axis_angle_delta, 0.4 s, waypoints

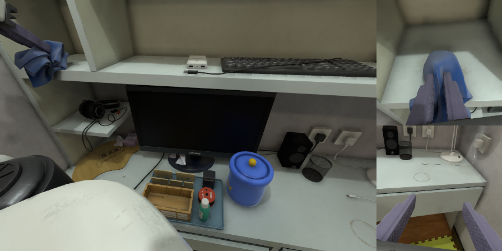R 419 -392 225, 84 34 -42, 38 -93 0, 81. L 120 763 554, 55 59 -60, 73 -68 0, 16. Base. Head 50 34. Camera 127 68 619, 53 64 -56, 77 -64 0

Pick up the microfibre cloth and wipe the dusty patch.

right position: 0.0 0.0 0.0
left position: 2.3 2.3 -3.3; rotation: -0.32 0.49 0.81 1.8; gripper: 0.9
base: 0.0 0.0 0.0
